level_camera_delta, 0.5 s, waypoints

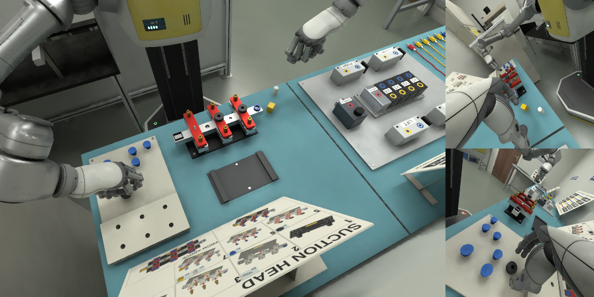R -259 591 234, 0 100 0, 91 0 42, 47, tips 13 19 134, 26 82 135, 7 82 136, -11 43 71. L 232 490 596, 0 100 0, 90 0 43, 28, tips 15 -20 122, 16 -82 123, 7 -47 80, -11 -43 71. Base. Camera 642, 0 86 51, 100 0 0

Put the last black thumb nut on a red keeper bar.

R500527499500500500480t501507500i500492500m499493499r500500499 L500500500500500500501t500501500i500500500m500500500r500500500 B500500500
